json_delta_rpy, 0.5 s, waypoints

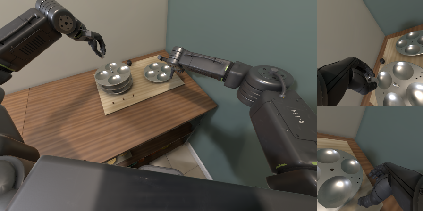R 653 -9 50, 7 16 -98, 91 -41 0, 59, tips 13 4 105, 18 75 105, 3 76 105, -10 76 102, -23 77 91. L 581 342 192, 1 1 -100, -100 7 -1, 12, tips 13 -27 104, 19 -50 105, 5 -53 105, -9 -35 47, -18 -35 43. Base. Camera 124 11 502, 55 7 -83, 13 -99 0

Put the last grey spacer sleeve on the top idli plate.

{"right": {"position": {"x": 0.2, "y": 0.1, "z": -0.1}, "grip": 0.74, "thumb": {"thumb_x": 0.1, "thumb_y": -0.3, "thumb_z": 0.0}, "index": {"index_x": 0.0, "index_y": 0.8, "index_z": 0.0}, "middle": {"middle_x": 0.0, "middle_y": -0.5, "middle_z": 0.0}, "ring": {"ring_x": 0.0, "ring_y": -0.2, "ring_z": 0.0}, "little": {"little_x": 0.1, "little_y": 0.0, "little_z": 0.2}}, "left": {"position": {"x": -19.6, "y": -31.7, "z": -18.9}, "rotation": {"roll": -0.7, "pitch": 0.4, "yaw": 1.2}, "grip": 0.00, "thumb": {"thumb_x": 0.8, "thumb_y": -10.7, "thumb_z": -3.2}, "index": {"index_x": -0.6, "index_y": 3.9, "index_z": -1.3}, "middle": {"middle_x": -0.1, "middle_y": 5.8, "middle_z": -2.1}, "ring": {"ring_x": -0.2, "ring_y": -0.2, "ring_z": -0.2}, "little": {"little_x": 0.4, "little_y": 0.0, "little_z": -0.1}}, "base": {"forward": 0.0, "left": 0.1, "turn_left": 0.0}}
